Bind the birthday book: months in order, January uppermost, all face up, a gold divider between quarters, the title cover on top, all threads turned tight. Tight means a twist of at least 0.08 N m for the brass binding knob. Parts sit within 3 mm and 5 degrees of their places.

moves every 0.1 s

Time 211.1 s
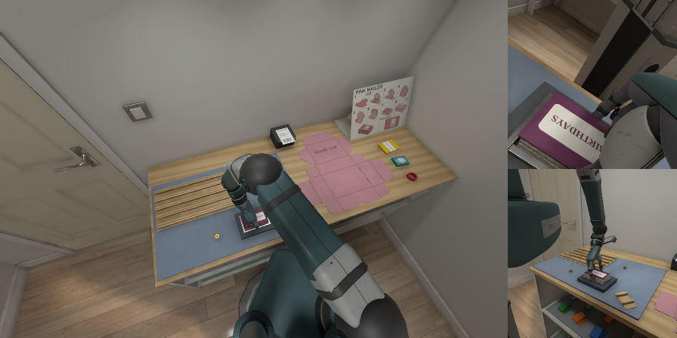C558 R502726325519598509533502406043t516508624i515587625m506544572e506600308 E526557

hold
Rt499501500i500499500
Rt500501500i500500501
Rt500498500i500502500
Rt500495500i500504500
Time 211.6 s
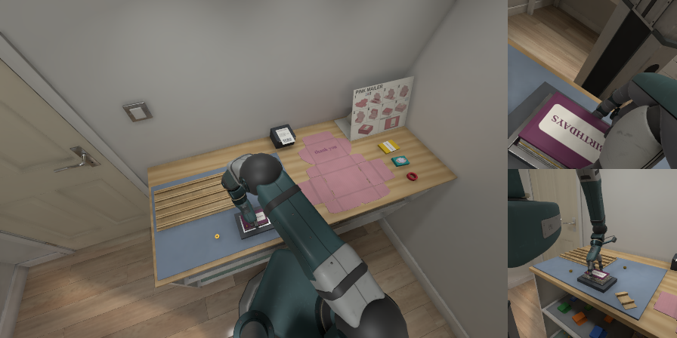C558 R502726325519598509533502406044t515507624i515588625m506544572e506600308 E526557

Rt500491500i500508499
Rt500493500i500506500m500500501
Ri500503500
Rm500500502
R501497500
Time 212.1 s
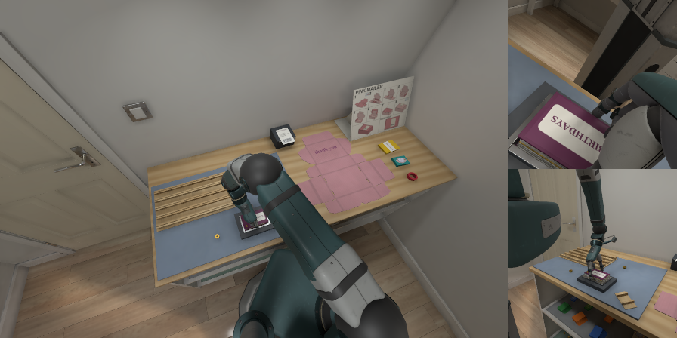C558 R502726325519598509533502406055t515500624i515594625m506544573e506600308 E526557

R501493500
R500488500
R500483500
R500481502503504499500
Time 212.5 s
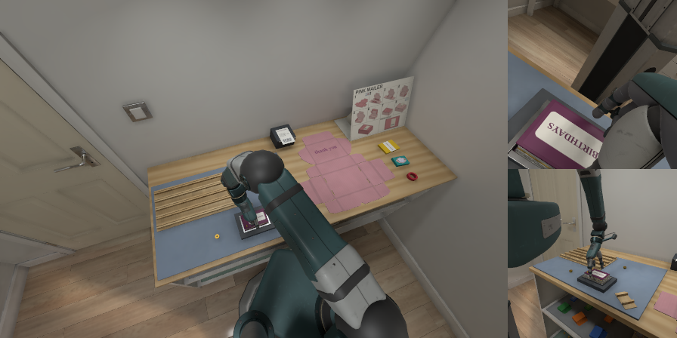C558 R502721325519598509533502406055t515500624i515594625m506544574e507595307 E526557

R500481505508510497500
R501483507512515496500t500504501i500496501
R501484508514517496500t500508501i500492501m500500497
R500486510514518497500t500503500i500498500m500499500
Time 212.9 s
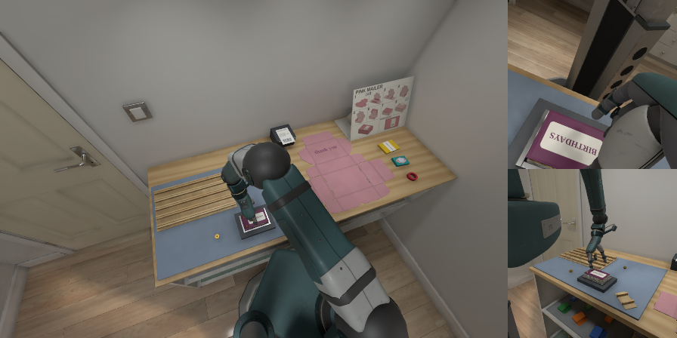C558 R503713328526594520514517402050t515503625i515591626m506544574e509586305 E526557

R499490512513518497500t500504500i500496500m500500499
R499496514512519497500m500500502
R498500515512520498500t500503500i500496500m500500501
R498501515513520499500t500503500i500497500
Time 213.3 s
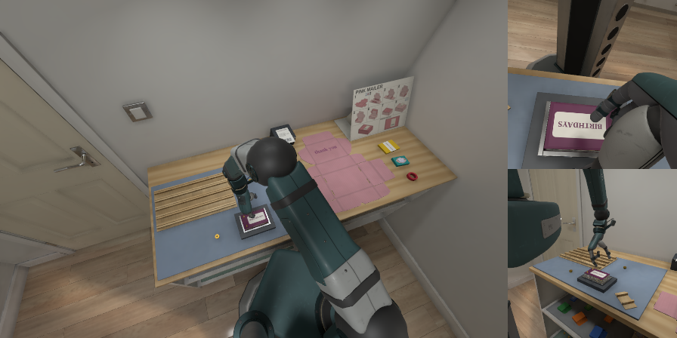C558 R502711335537588528487535407044t515506625i515587626m506544574e511583305 E526557

R498502514512519500500t500503500i500497500
R498502515511519500500t500503500i500496500
R498502516511520500500t500503500
R498503516510521501500t500508500i500496500
